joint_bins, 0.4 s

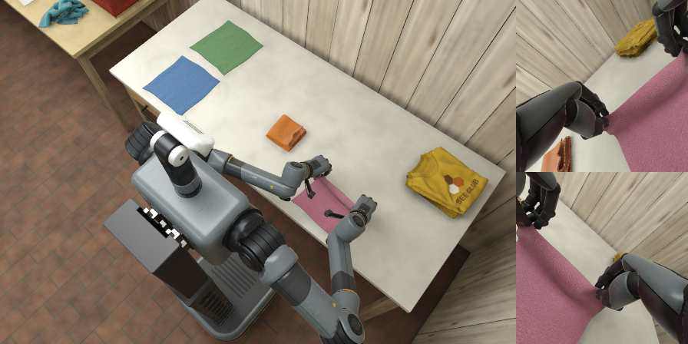R joints -11 71 -34 116 -7 -31 74, 484 -323 894, 21 -1 -98, 98 7 21, 0, tips 17 44 121, 24 58 126, 6 56 125, -13 49 121. L joints 28 8 -68 88 -18 -71 70, 506 -127 894, 20 0 -98, -96 20 -20, 0, tips 18 -43 121, 25 -61 125, 6 -57 125, -13 -51 121. Torso joints 762. Base. Camera -95 -410 2230, 30 32 -90, 66 -75 -4

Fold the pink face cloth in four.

83 86 160 121 57 150 141 0 128 128 128 128 128 128 128 128 128 128 128 128 114 135 110 130 84 133 154 0 128 128 128 128 128 128 128 128 128 128 128 128 128 128 128 128
